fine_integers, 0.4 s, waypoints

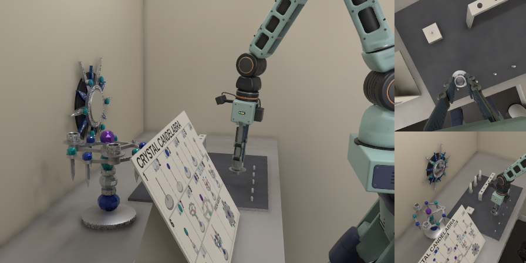R 411 -53 891, 9 -1 -100, -13 -99 0, 28. Base. Camera 338 1184 1268, 15 -96 -23, -99 -16 2
41120,-5301,89058,31266,-2052,1354,2824,0,0,0

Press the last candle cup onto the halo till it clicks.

41285,-5071,89458,31255,-1984,1377,2037,-1,9,0
